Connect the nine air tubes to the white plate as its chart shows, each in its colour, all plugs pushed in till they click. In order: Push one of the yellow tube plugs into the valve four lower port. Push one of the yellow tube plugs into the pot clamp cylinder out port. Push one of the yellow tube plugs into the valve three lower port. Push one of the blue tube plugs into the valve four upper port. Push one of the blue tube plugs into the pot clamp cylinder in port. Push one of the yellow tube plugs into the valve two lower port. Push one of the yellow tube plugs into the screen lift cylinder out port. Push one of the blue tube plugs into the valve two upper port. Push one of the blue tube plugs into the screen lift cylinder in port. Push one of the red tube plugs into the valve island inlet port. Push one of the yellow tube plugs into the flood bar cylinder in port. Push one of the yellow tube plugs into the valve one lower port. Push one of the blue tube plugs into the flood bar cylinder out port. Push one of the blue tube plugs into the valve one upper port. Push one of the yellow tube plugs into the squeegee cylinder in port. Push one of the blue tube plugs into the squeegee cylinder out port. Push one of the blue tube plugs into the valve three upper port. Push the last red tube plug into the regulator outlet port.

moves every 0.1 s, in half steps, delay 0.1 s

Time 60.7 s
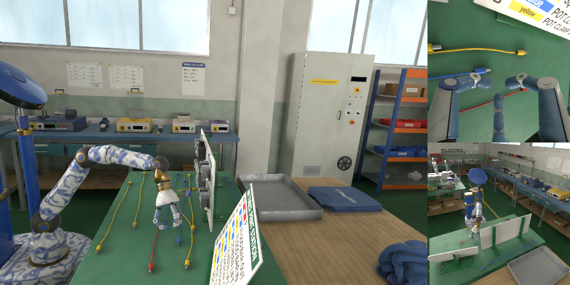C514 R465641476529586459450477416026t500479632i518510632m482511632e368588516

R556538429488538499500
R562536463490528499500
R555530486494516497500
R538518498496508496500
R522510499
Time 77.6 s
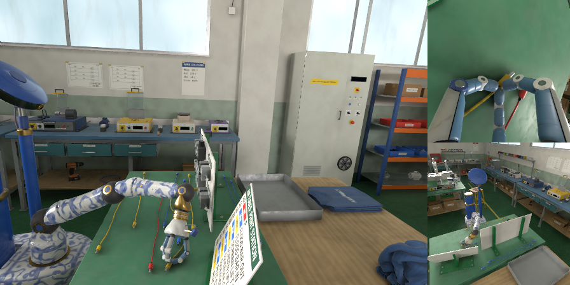C514 R467658448486582444406471481008t500490633i513507631m491506633e398620504

R501486508504494502500
R499470524508484501500
R497462557514464500500m505496496
R494464587520446502500t500503498i500500501m504496497
R491468600520436502500i500500501
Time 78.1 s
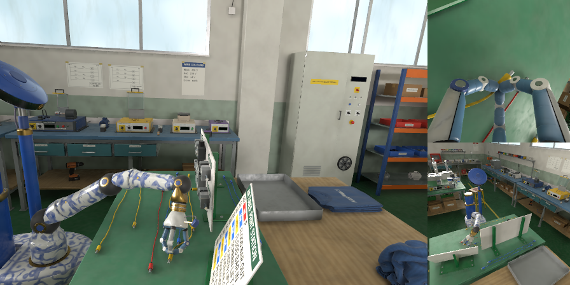C514 R467653457496586449412473461003t500491633i508505629m492507633e393612508

R491468600518434498500
R492468604516434496500t500504498
R494468601513434494500
R494468601509432491500
R491468600505434489500m505495497
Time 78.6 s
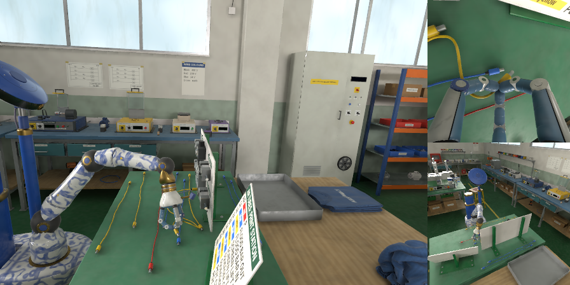C514 R466644484524591468451483414003t500491633i508505630m492507633e372591517

R494470601500434486500
R494470601496434482500
R493470599492436481500i499500500
R495470599489438477500
R499472599485440476500
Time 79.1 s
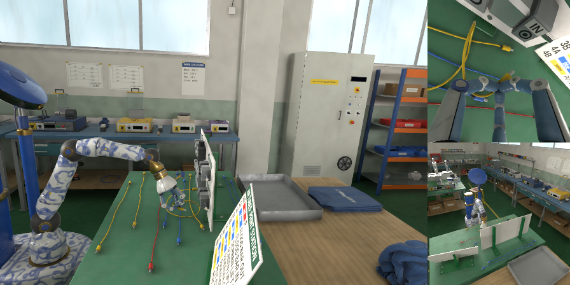C514 R465636512552585487506481402003t500491633i508505630m493506634e352579516

R505474594483442474500
R520486568488458479500
R534498536492474487500
R532502514495486493500
R517500508497494494500
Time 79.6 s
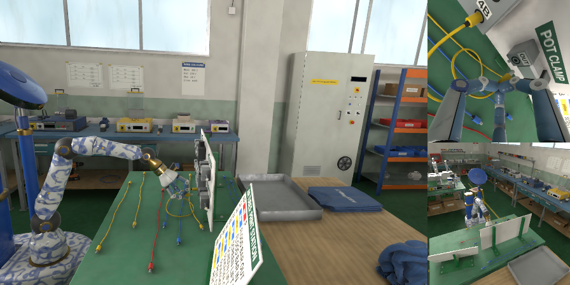C514 R470632531568573502538466414002t500491633i508505630m493506634e347577515

R506500503500498496500i500500501
Rt500503498i501500501m504496497
hold
hold
hold
